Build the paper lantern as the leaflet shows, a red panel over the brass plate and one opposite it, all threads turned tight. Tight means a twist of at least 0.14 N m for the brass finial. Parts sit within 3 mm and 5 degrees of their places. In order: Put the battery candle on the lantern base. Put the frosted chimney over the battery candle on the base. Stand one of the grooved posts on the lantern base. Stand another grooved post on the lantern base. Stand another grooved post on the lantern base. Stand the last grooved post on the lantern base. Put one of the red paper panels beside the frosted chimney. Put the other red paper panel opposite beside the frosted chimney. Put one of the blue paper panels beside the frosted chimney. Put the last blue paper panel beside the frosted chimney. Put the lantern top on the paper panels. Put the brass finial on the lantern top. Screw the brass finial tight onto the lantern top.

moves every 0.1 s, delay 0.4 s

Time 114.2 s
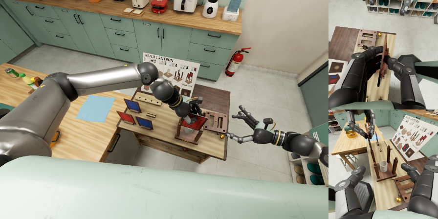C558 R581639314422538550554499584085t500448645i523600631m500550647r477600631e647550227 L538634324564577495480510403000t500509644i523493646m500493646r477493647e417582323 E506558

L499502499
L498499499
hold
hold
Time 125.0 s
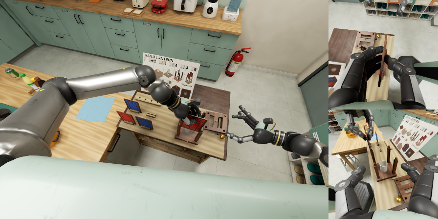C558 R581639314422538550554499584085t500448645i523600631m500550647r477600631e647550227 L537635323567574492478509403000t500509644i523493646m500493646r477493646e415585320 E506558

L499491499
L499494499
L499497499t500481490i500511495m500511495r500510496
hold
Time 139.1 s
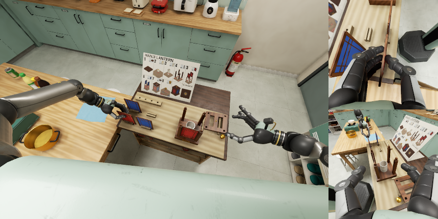C558 R581639314422539550554499584085t500448645i523600631m500550647r477600631e647550227 L439678354568573494478513403001t500512646i523493648m500493648r477493648e379580296 E506558

L503467500m500512495
L511469502499501501500t500480489r500512495
L523473505
L538476509499501501500
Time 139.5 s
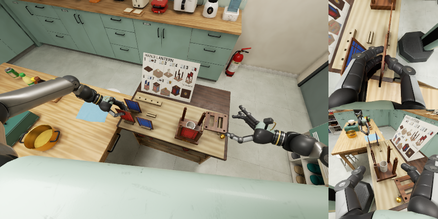C558 R581639314422539550554499584085t500448645i523600631m500550647r477600631e647550227 L439670354568573495478513403000t500510645i523494647m500494646r477494647e376577294 E506558

L549480511498502501500
L555480511499502501500e523500527
L557478509499501502500
L555474506
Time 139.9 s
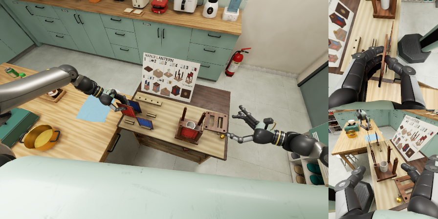C558 R581639314422539550554499584085t500448645i523600631m500550647r477600631e647550227 L446657356567574493478512403000t500510645i523494647m500494647r477494647e375573294 E506558

L553471503500501501500
L552467502
L550466501500500500500
L551466499e528490524
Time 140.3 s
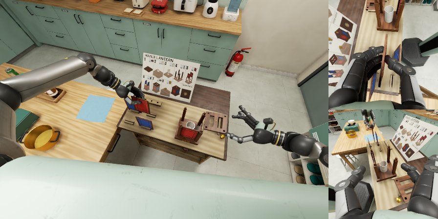C558 R581639314422539550554499584085t500448645i523600631m500550647r477600631e647551227 L470648361565575490475509404000t500510645i523494647m500494647r477494647e383573304 E506558

L554469496500500500500
L555473494
L556476492
L555478490500499499500
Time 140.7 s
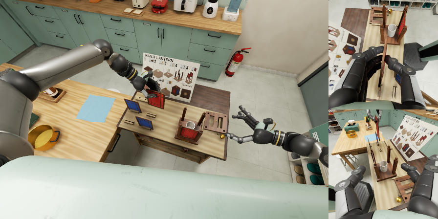C558 R581639314422539550554499584085t500448645i523600631m500550647r477600631e647551227 L492635362564576490475509404000t500510645i523494647m500494647r477494647e394572314 E506558

L556482487
L553490486500499498500
L550498485501498498500e536504509
L541509485501498498500e531507506
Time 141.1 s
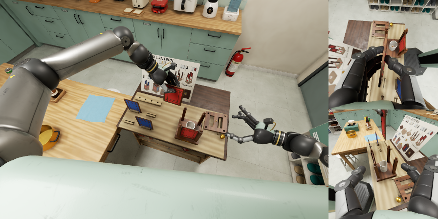C558 R581639314422538550554499584085t500448645i523600631m500550647r477600631e647550227 L517623359564576490474508404000t500510645i523494647m500494647r477494647e407569323 E506558

L529516488
L516519493
L505515497
L499510498
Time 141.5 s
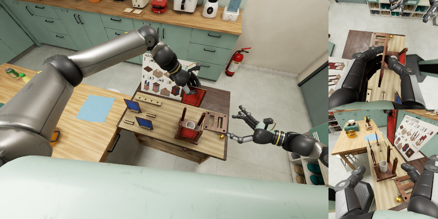C558 R581639314422538550554499584085t500448645i523600631m500550647r477600631e647550227 L540621353566575491477509403000t500510645i523494647m500494647r477494647e424570328 E506558

L498504498
hold
hold
L498502500500499499500
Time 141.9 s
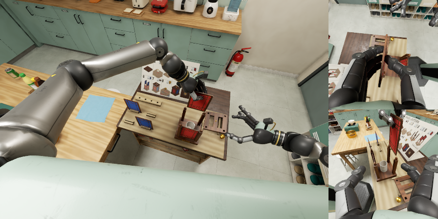C558 R581639314422539550554499584085t500448645i523600631m500550647r477600631e646550227 L547628351566574491477509403000t500510645i523494647m500494647r477494647e430574328 E506558

L497504501
L497506501500499499500
L498507500
L499507499
L499505498
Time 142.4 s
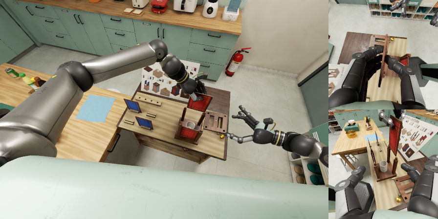C558 R581639314422538550554499584085t500448645i523600631m500550647r477600631e646550227 L547629351567574492478509403000t500510645i523494647m500494647r477494647e430576328 E506558

hold
hold
hold
hold
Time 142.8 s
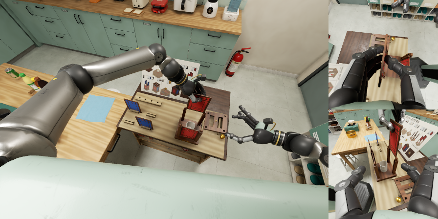C558 R581639314422539550554499584085t500448645i523600631m500550647r477600631e647550227 L547632352568573492479509403000t500510645i523494647m500494647r477494647e430578327 E506558

hold
L499500500501500500500
L499502500501500501500
L499502499
L499502499
L499502498
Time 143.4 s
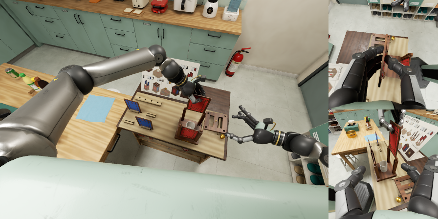C558 R581639314422538550554499584085t500448645i523600631m500550647r477600631e647550227 L547633352568573492479510403000t500510645i523494647m500494647r477494647e429578327 E506558

L499502498
L498499499
hold
hold
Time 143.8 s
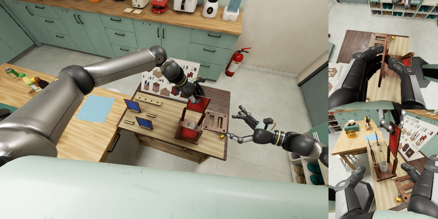C558 R581639314422538550554499584085t500448645i523600631m500550647r477600631e647550227 L547634352567574493479510403000t500510645i523494647m500494647r477494647e430578327 E506558

L500499499
hold
hold
L499494498
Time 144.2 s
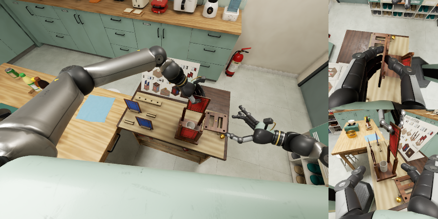C558 R581639314422538550554499584085t500448645i523600631m500550647r477600631e647550227 L547634352567574493479510403000t500510645i523494647m500494647r477494647e430578327 E506558

L499490499
hold
L498500499
hold
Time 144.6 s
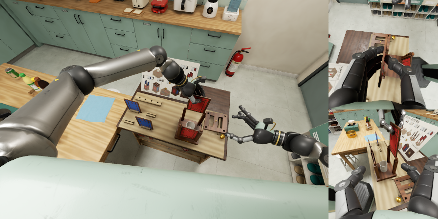C558 R581639314422538550554499584085t500448645i523600631m500550647r477600631e647550227 L547634352567574493479510403000t500510645i523494647m500494647r477494647e430578327 E506558

hold
hold
L499500498
L499502498500499501500
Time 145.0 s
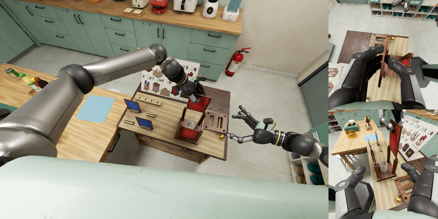C558 R581639314422538550554499584085t500448645i523600631m500550647r477600631e647550227 L547633352567574493479510403000t500510645i523494647m500494647r477494647e430578327 E506558

Li500511495r500513493
L499500498500500500500
hold
hold
hold
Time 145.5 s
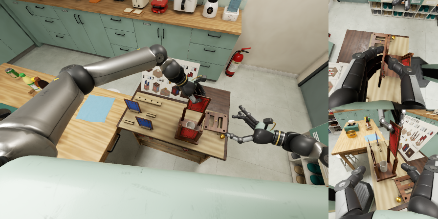C558 R581639314422538550554499584085t500448645i523600631m500550647r477600631e647550227 L547633352566575493479510403000t500510645i523494647m500494647r477494647e430578327 E506558

L498499499500501499500
L498501500
L498502500
L499502499
L499502498
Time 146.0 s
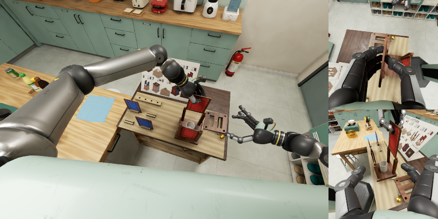C558 R581639314422538550554499584085t500448645i523600631m500550647r477600631e647550227 L547633351566574493479510403000t500510645i523494647m500494647r477495646e430578327 E506558

L499502498
L498502499
L498503499
L499504499
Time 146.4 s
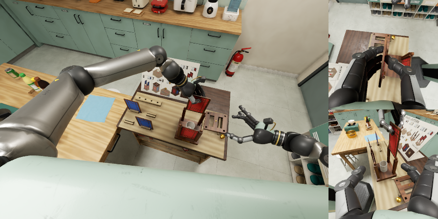C558 R581639314422538550554499584085t500448645i523600631m500550647r477600631e647550227 L547635352567574493478510403000t500510645i523494647m500494647r477495646e430579327 E506558

L499504499i500512495r500512495
L499502499
hold
hold
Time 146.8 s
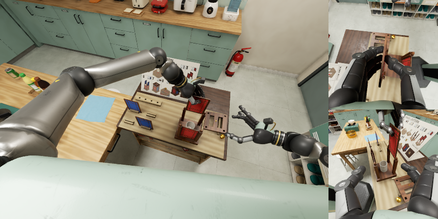C558 R581639314422538550554499584085t500448645i523600631m500550647r477600631e647550227 L546636352567574493478510403000t500510645i523494647m500494647r477495646e430579326 E506558

L498503500
L498507501
L498511501
L499512499501501499500
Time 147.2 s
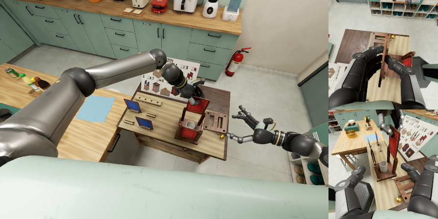C558 R581639314422538550554499584085t500448645i523600631m500550647r477600631e647550227 L546637352567574493478510403000t500510645i523494647m500494647r477494647e430580326 E506558

L498515497
L497519496
L498523496
L499525497
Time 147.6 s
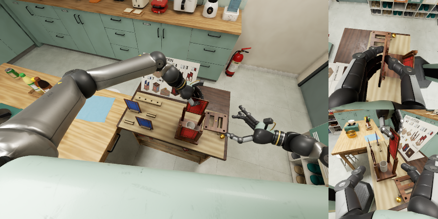C558 R581639314422538550554499584085t500448645i523600631m500550647r477600631e647550227 L546641352567574493478510403000t500510645i523494647m500494647r477494647e430581326 E506558

L499524499e506507498
L499521500
L499512500
hold
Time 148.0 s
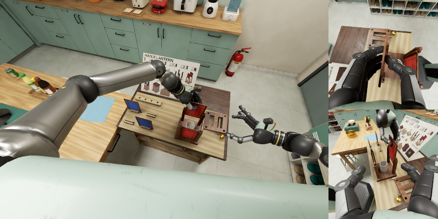C558 R581639314422538550554499584085t500448645i523600631m500550647r477600631e647550227 L546650351567574492478511403000t500510645i523494647m500494647r477494647e431586324 E506558

L498499499
hold
hold
hold
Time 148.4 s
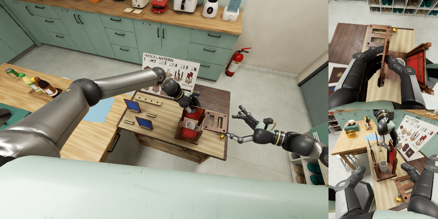C558 R581639314422538550554499584085t500448645i523600631m500550647r477600631e647550227 L546658352567573492478511403000t500510645i523494647m500494647r477494647e432589323 E506558

L499503499500499500500
L499509500
L499519499
L499525499
L498525498
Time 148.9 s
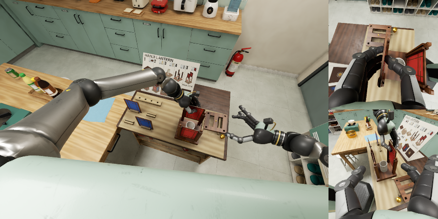C558 R581639314422538550554499584085t500448645i523600631m500550647r477600631e647550227 L546658352567574493478511403000t500510645i523494647m500494647r477494647e432589323 E506558

L498518499500500500500
L499512499
L499506499
hold
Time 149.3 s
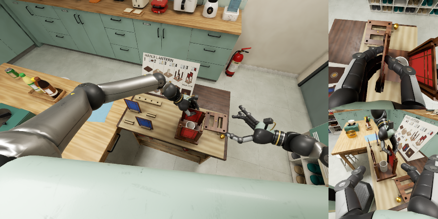C558 R581639314422539550554499584085t500448645i523600631m500550647r477600631e647550227 L546667352567574493478511403000t500510645i523494647m500494647r477494647e434592321 E506558

L498500499
hold
hold
Lt500490495i500506497m500506497r500506497
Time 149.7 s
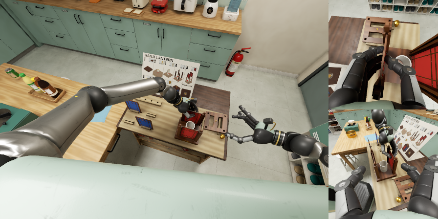C558 R581639314422538550554499584085t500448645i523600631m500550647r477600631e647550227 L546672352567573493478510403000t500510645i523494647m500494647r477494647e436595320 E506558

Lt500501500i500501500m500501500r500501500
Li500499500m500499500r500499500
R497500499
R490503498502501501500 L499494499t500500499i500499500m500499500r500499500
R481508497504502503500 L499486499i500499500m500499500r500499500
R467516495507505506500 L499475499t500504499i500494499m500494499r500495499
R457522492510509509500 L497468499t500509499i500490499m500490499r500490499e492485507
R456525488510515510500 L489462501499500499500t500510500i500490499r500490499e484482507
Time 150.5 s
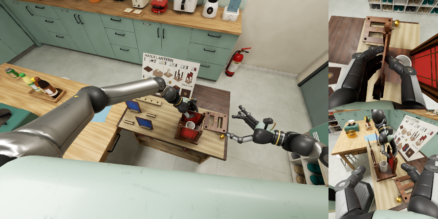C558 R580639314422538550554499584085t500448645i523600631m500550647r477600631e647551227 L546672352567574493478510403002t500513645i523493647m500493647r477493647e436595320 E506558

R461525484508519509500 L478460501498500498500t500506500i500493500m500493500r500493500e475483504
R471523479505523507500 L464463501498500498500t500501500
R481520476503525506500 L453471501498500497500t500499500
R492519474500524504500 L445488500497499497500
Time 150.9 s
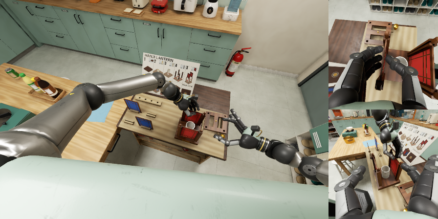C558 R568646312424527559560495580085t500448645i523600631m500550647r477600631e646562231 L546663352567574493479510403009t500515644i523489646m500489646r477489646e433591321 E506558

R499518473498523502500 L441503500498499497500
R502513480498518501500 L442513499499500498500e459498481
R502509486498512500500 L440519498e461496479
R502503493499506500500 L440517496e463495477
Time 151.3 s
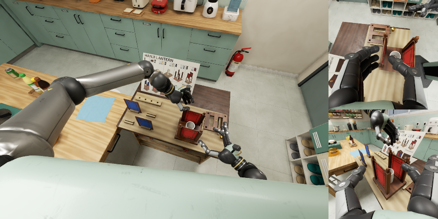C558 R556655305444513582582497557085t500448645i523600631m500550647r477600631e639586231 L532648353569571492480509403021t500521644i523482646m500482646r477482646e417585321 E506558

L438514494501500500500e463493475
L438511492502500501500e464490474
L438511490502501502500e467488474
L441514489502502502500e473490475
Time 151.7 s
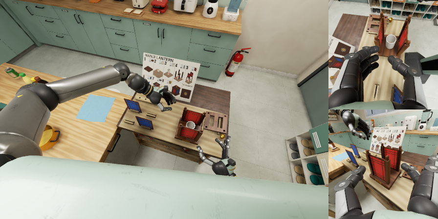C558 R557661297466515593594499534085t500448645i523600631m500550647r477600631e633598225 L507652353572569491481508402021t500520644i523482646m500482646r477482646e399584313 E506558

L444517488502502502500e477491477
R500500500 L459520489502501502500
L475521491502501502500
L491518494
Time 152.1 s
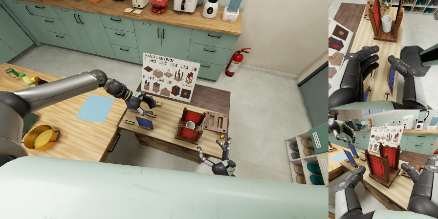C558 R557661296468515594595500532085t500448645i523600631m500550647r477600631e632599224 L480658350571570493480510402021t500520644i523482646m500482646r477482646e383580301 E506558

L501512497
L504506498500500501500
L502501499
hold
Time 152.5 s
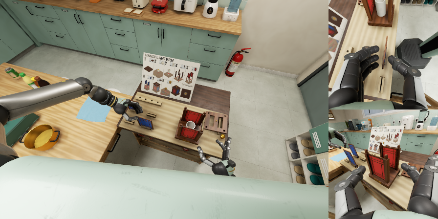C558 R558661296468515594595500532085t500448645i523600631m500550647r477600631e632599225 L462666346569573494478513403021t500520644i523482646m500482646r477482646e376578293 E506558

hold
hold
hold
R500500500 L501499499
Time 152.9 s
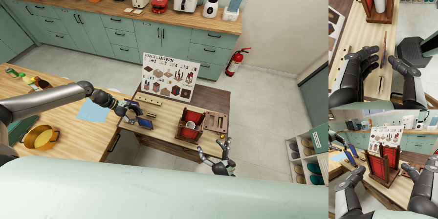C558 R557661296468515594595500532085t500448645i523600631m500550647r477600631e632599224 L462670345568573494478513403021t500520644i523482646m500482646r477482646e377580293 E506558

hold
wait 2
L504503499
L508508498
L513513497
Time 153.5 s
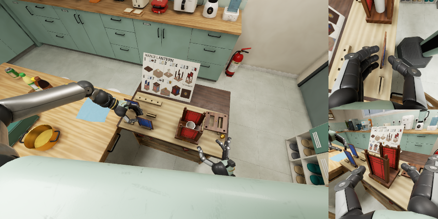C558 R557662296468515594595500532085t500448645i523600631m500550647r477600631e632599225 L462670345568573494478513403021t500520644i523482646m500482646r477482646e377580294 E506558

L515516497
L514514497
L509509498
L505505498
hold
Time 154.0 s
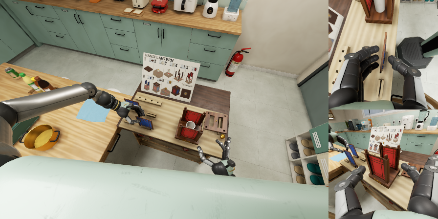C558 R557662296468515594595500532085t500448645i523600631m500550647r477600631e632599225 L465673345568573494478512403021t500520644i523482646m500482646r477482646e379582295 E506558

L500499499
hold
Li500501500m500501500r500501500
Lt500496500i500504500m500504500r500504500
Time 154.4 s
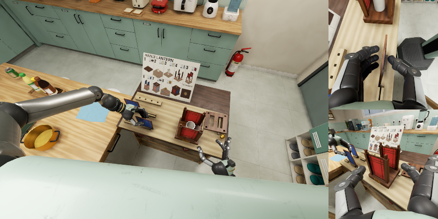C558 R557662296468515594595500532085t500448645i523600631m500550647r477600631e632599225 L470678344568573494478512403021t500520644i523482646m500482646r477482646e382586296 E506558

hold
Li500504500m500504500r500505500
Lt500496500i500505500m500504500r500505500
Lm500504500r500505500
Lt500496500i500505500m500504500r500505500
Li500505500m500504500r500505500
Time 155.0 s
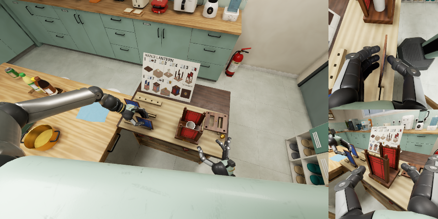C558 R557662296468515594595500532085t500448645i523600631m500550647r477600631e632599225 L470678344568573494478513403016t500518644i523485646m500484646r477485646e382586296 E506558

Lt500496500i500505500m500504500r500505500
Lt500496501i500505500m500505500r500504500
Lt500501501m500505500r500501500
Lt500498499i500502499m500501500r500502499
